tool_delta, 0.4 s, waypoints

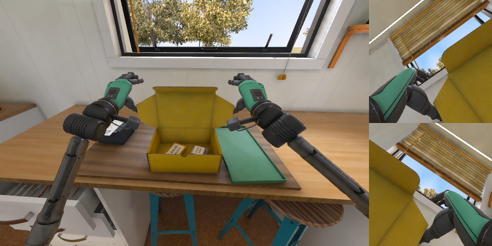R 174 169 467, -11 47 87, -6 -88 47, 94, tips 16 -8 124, 21 101 126, 4 102 125, -13 103 122, -28 101 104. L -168 167 475, 16 47 87, -9 88 -46, 96, tips 16 8 124, 21 -102 125, 4 -103 125, -13 -103 122, -27 -99 105. Base. Head 0 22. Camera 400, 0 51 86, 100 0 0

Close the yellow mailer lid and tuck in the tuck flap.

R528491492526505497500t507500500i500502499m500501500r500500500l500501500 L528508493475505503499t506500501i500500500r500500500l499497498 B500500500 E500500
